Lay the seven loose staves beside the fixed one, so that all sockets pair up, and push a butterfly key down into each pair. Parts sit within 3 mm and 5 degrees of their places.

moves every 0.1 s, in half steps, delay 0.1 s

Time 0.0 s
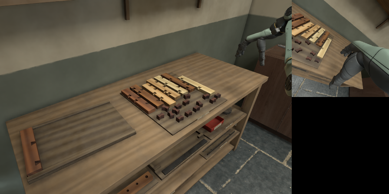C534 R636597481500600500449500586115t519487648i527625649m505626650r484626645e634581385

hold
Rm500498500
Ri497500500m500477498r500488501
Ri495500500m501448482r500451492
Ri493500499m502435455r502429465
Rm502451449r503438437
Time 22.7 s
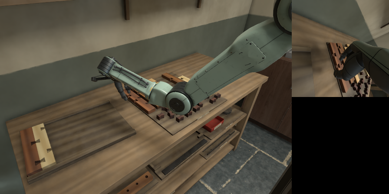C534 R476642466523597499524495597027t520524648i520588650m508553590r487548580e533598391

R568498560500552504500
R568498560500552504500
R568500560500552504500
R563504556502548503500
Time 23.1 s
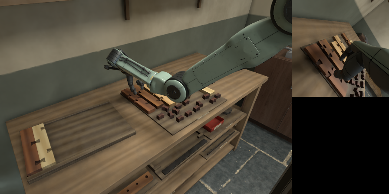C534 R491642479517598490562497579027t520524648i520588650m508553590r487548580e532593402

R542514536503530501500
R519522517500514500500
R508524505500506500500
R505520504502504499500
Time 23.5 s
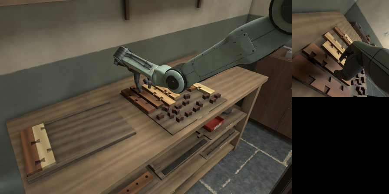C534 R499645486513598488577498564027t520524648i520588650m508553590r487548580e533588410

R504512502
R502506503501502502500
hold
R500500500500500500500
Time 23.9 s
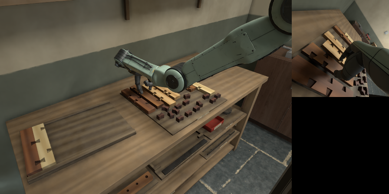C534 R500648486513598488578497563027t520524648i520588650m508553590r487548580e533588411

hold
hold
hold
R499518498
R498532497
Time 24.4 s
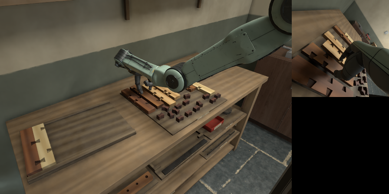C534 R499648486513598488578497563027t520524648i520588650m508553590r487548580e533588411

R499526498
R499514498i500501500
R495506496
R490502492t500499500
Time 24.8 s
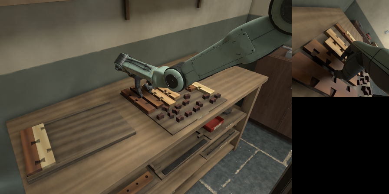C534 R499653486513598488578497563027t520524648i520589650m508553590r487548580e533587411

R487502489i499501500
R487502489t499497501i499500500
R491502493
R498504497t500494501i500501500
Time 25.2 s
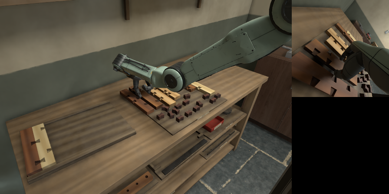C534 R497653484513598488578497563028t519525648i519591650m508553590r487548580e531587411

R503504501t500492500i500502500
R508506505t500492500
R506508506t500495500
R503512501t501497500
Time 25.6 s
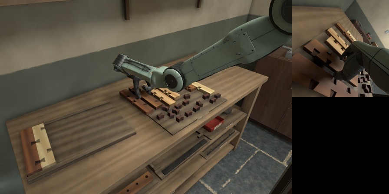C534 R498654484513598488578497563035t519518649i519593650m508553590r487548580e532587411

R500508500t501499500
hold
Rt501500500
Rt501501500i501498500
Rt500505500i500495500
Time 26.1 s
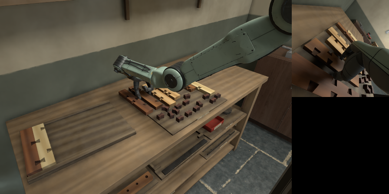C534 R498656485513598488578497563036t519517649i519593650m508553590r487548580e532587411

Ri500495500
Rt500505500i500495500
Rt500499500i500495500
Rt500500499i500499500
Rt501509499i501491499m500500498r500500499
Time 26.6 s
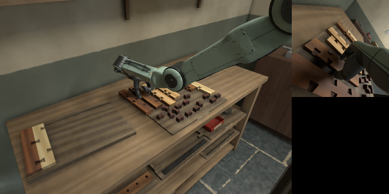C534 R498656485513598488578497563030t519520649i519587650m508553590r487548580e531587411

Rt501519497i502484497m500499496r500500496
Rt502525495i503478494
R500490500m500500496r500500496
R500480500t501524495i503476494m500500496r500500497
R500468500m500500496r500500497
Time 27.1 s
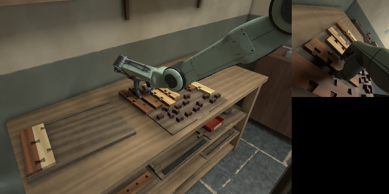C534 R498655485513598488578497563027t520523648i520586650m508552586r487548576e532587411

R500460500m500500496r500500497
R500466500m500500496r500501497
R500478500
R500488500m500500496r500501497
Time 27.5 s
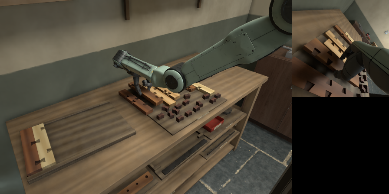C534 R498648485513598488578497563027t519523648i519586650m508552580r487549572e532588410

R500492500
hold
Rm500502499r500501498
hold
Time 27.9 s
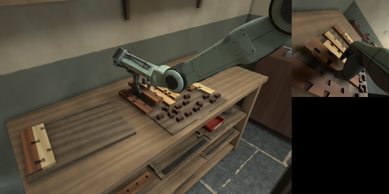C534 R498646485513598488578497563027t519523648i519586650m508552577r487550569e532588410

hold
R487484489500488500500r500501499
R472472477500474500500
R458480460500462500500
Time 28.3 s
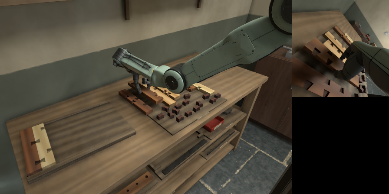C534 R497645484513598489575497566028t519523648i519586650m508554576r487551567e532589409

R447494450500452500500
R443500447500448500500
R444500449500448500500
R443500447500448500500
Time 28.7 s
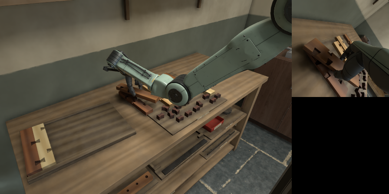C534 R486642474517598494548497587028t519523648i519586650m508554576r487551567e534596398

R443500447498448501500
R443498447499446503500
R443498447499446503500
R446500448500448500500
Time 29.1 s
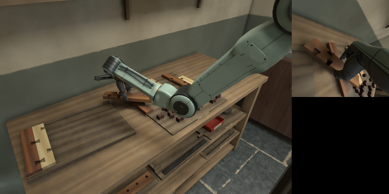C534 R473642463518598501509497600028t519523648i519586650m508554576r487551567e537602389

R444500449498448501500
R444500449499448503500
R444500449499448503500
R446498448498448501500
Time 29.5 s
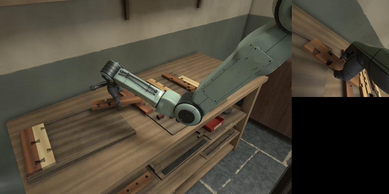C534 R460643451516598508468497595028t519523648i519586650m508554576r487551567e540605383

R444498449498448501500
R444500449498448501500
R444500449498446501500
R444498449498446501500
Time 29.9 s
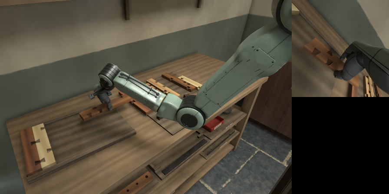C534 R448643440512598514433498574028t519523648i519586650m508554576r487551567e541606380

R444498449498448501500
R444500449497448502500
R445500451497448502500
R445498451498448501500
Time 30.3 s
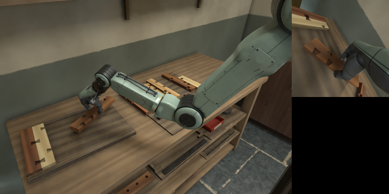C534 R435643428506598517409499541028t519523648i519586650m508554576r487551567e539605379

R445498451498446501500
R445498451497446502500
R445498451497448502500
R444498452498448501500
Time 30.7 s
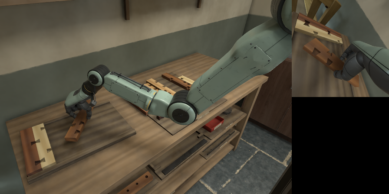C534 R422643417499598518400499500028t519523648i519586650m508554576r487551567e532601381

R444498452498448501500
R446498453498448501500
R451498457497452499500
R467506471497468499500
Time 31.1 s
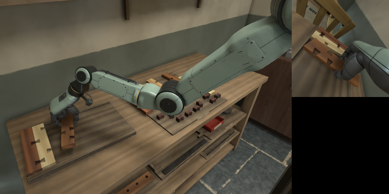C534 R410643406492598516408499461028t519523648i519586650m508554576r487551567e521592384

R483516487498484501500
R493520492498492501500
R494514494498494501500
R496510498
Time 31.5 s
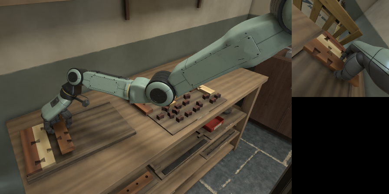C534 R404646401490599514416499446028t519523648i519586650m508554576r487551567e514584386

R499506498500498500500
R500502500t503525495
R500500500
R500498500498500501500
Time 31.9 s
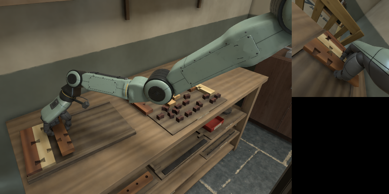C534 R404648401489599513417499444028t519523649i519586650m508554576r487551567e513583386

hold
hold
R501506497505500501500
R500512496509500504500
